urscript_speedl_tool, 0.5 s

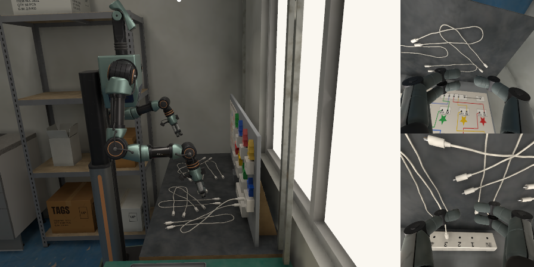R -9 660 1272, 26 97 4, -13 -1 99, 22, tips 0 -20 130, 12 19 131, -12 19 131. L -149 518 1824, 37 93 5, -12 -1 99, 21, tips 0 20 129, 12 -19 131, -12 -19 131. Base. Camera 740, -1 27 96, 100 3 0

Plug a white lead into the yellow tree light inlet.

speedl(in_tool([-0.001, 0.003, 0.000, 0.00, 0.00, 0.00]), a=5) # right
rq_move(210) # right
set_thumb([0.000, 0.000, 0.000]) # right
set_index([0.000, 0.000, 0.000]) # right
set_middle([0.000, 0.000, 0.000]) # right
speedl(in_tool([0.000, 0.004, 0.001, 0.00, 0.00, 0.00]), a=5) # left
rq_move(212) # left
set_thumb([0.000, 0.000, 0.000]) # left
set_index([0.000, 0.000, 0.000]) # left
set_middle([0.000, 0.000, 0.000]) # left
set_base([0.000, 0.002, 0.000])
